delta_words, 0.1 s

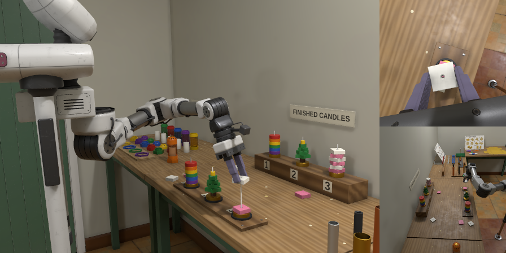R 144 341 1062, 31 93 -20, -55 0 -83, 39. Base. Camera 483, -1 17 99, 100 3 0

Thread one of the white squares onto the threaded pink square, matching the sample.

R down 25 close 6
